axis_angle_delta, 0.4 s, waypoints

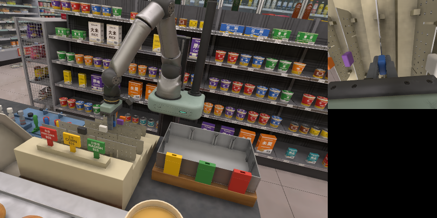R 451 -157 74, -1 0 -100, 100 1 -1, 14. Base. Camera 1139 206 548, -88 -18 -43, -25 96 11

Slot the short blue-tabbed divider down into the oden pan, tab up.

position: -0.4 3.5 6.5; rotation: 0.02 -0.08 1.00 3.9; gripper: 0.0
base: 0.0 0.0 0.0
